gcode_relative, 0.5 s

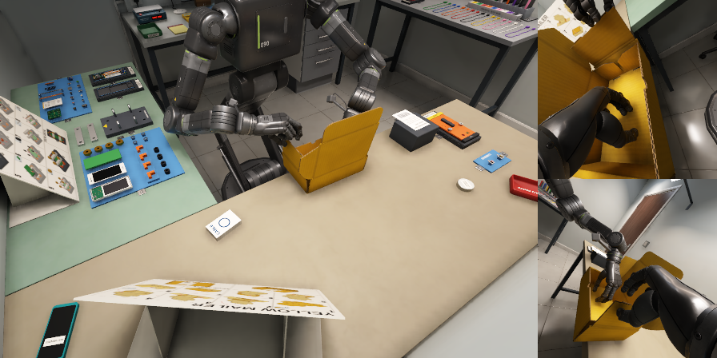R 403 -177 947, 27 50 -82, 39 72 57, 30, tips 14 22 125, 24 67 126, 7 67 125, -10 40 66, -22 39 59. L 454 -29 817, 0 0 -100, -20 98 0, 34, tips 15 -23 124, 24 -72 125, 7 -72 125, -10 -40 67, -22 -39 59. Base. Camera 948 -649 1524, -56 40 -73, 58 81 -1

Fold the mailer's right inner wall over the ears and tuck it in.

T1 G91 G1 X-14.2 Y-113.5 Z0.0 A-2.9 B1.5 C6.2 S14.8
T1 M100 (thumb) -0.1 5.1 -0.9
T1 M100 (index) -0.5 -0.5 -0.6
T1 M100 (middle) -0.6 -1.8 -0.3
T1 M100 (ring) 0.1 0.0 -1.2
T1 M100 (little) 0.2 0.4 -1.0
T2 G91 G1 X-0.1 Y-0.3 Z0.1 A0.0 B0.0 C0.0 S40.3
T2 M100 (thumb) 0.0 1.1 -0.1
T2 M100 (middle) -0.9 -0.5 -0.1
